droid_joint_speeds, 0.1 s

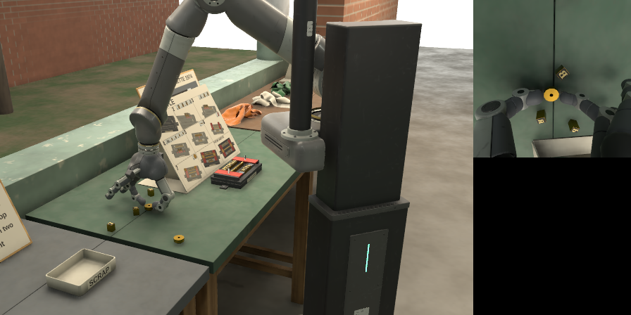R joints -80 48 -14 109 19 24 -2, 259 485 813, 5 5 -100, 72 69 7, 27, tips 0 -27 157, 30 123 157, 0 23 160, -30 121 160. Torso joints 815. Base. Camera -1080 676 1462, 88 -31 -35, -33 -94 0

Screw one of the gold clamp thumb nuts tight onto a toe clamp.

[0.00, 0.00, 0.00, 0.00, 0.00, 0.00, 0.00, 0.82, 0.000, 0.000, 0.000, 0.000, 0.000, 0.000, 0.000, 0.000, 0.000, 0.000, 0.000, 0.000, 0.000, 0.000, 0.000, 0.00]
